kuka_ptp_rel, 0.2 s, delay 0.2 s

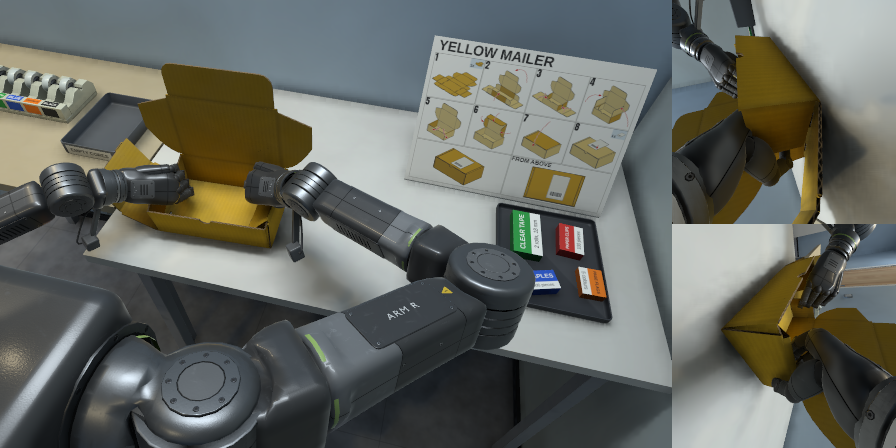R joints 77 49 -91 108 58 -28 -37, 529 -97 50, 68 3 -73, -6 100 -1, 30, tips 16 27 124, 18 75 125, 4 70 125, -12 67 121, -28 68 109. L joints 31 40 -45 114 32 -39 -51, 521 108 36, 84 4 -54, -5 100 0, 0, tips 18 -38 107, 19 -51 109, 6 -45 63, -10 -43 56, -22 -42 51. Torso joints 254. Base. Camera -53 -335 712, 63 12 -77, 22 -97 3

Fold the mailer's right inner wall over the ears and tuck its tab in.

R: PTP_REL {A1 -0.76, A2 1.04, A3 0.09, A4 0.05, A5 -0.24, A6 2.33, A7 -0.60}
R: GRIP(14.7)
L: GRIP(0.2)
